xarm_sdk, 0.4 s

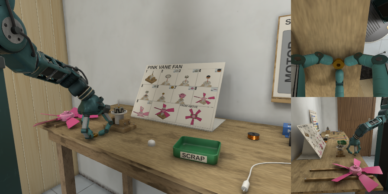R 345 -128 779, 0 0 -100, -28 96 0, 29, tips 0 -25 136, 18 11 134, -19 11 136. Base. Camera -331 -291 1035, 99 -5 -16, -6 -100 -3
arm.set_servo_cartesian([345.4, -128.3, 779.2, 180.0, -0.1, -163.9])
arm.set_gripper_position(167)
arm.move_thumb(0.0, -25.1, 135.7)
arm.move_index(18.3, 10.6, 134.4)
arm.move_middle(-19.3, 11.1, 135.6)
base.move(0.0, 0.0, 0.0)

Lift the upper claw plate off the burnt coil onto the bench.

arm.set_servo_cartesian([354.0, -137.4, 828.1, 180.1, 0.0, -169.0])
arm.set_gripper_position(273)
arm.move_thumb(0.0, -32.1, 136.2)
arm.move_index(28.1, 15.6, 136.1)
arm.move_middle(-27.7, 15.9, 136.0)
base.move(-0.1, 0.0, 0.0)
